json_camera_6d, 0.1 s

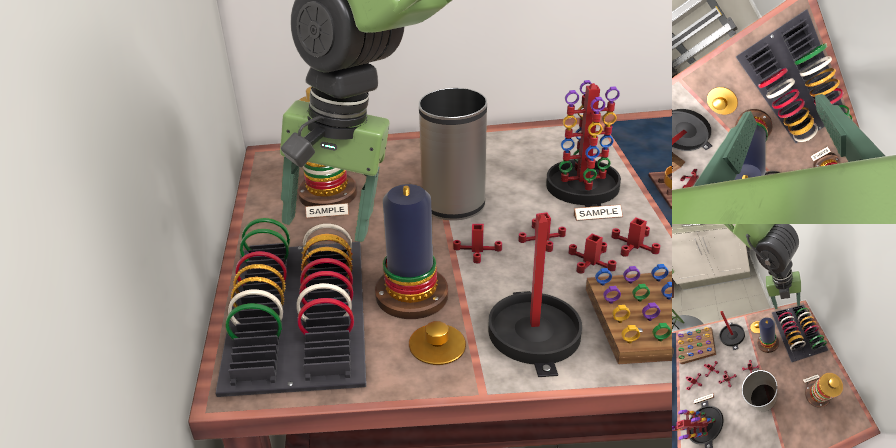R -13 -1 875, -10 84 53, -96 -23 17, 80. Base. Camera 1515, -10 -82 -57
{"arm": {"position": [-0.013, -0.001, 0.875], "rotation": [-0.262, 0.488, -0.833, -0.959, -0.225, 0.170], "gripper": 0.080}, "base": [0.000, 0.000, 0.000]}

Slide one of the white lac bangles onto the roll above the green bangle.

{"arm": {"position": [-0.021, 0.025, 0.886], "rotation": [-0.174, 0.612, -0.772, -0.985, -0.125, 0.122], "gripper": 0.079}, "base": [0.000, 0.000, 0.000]}
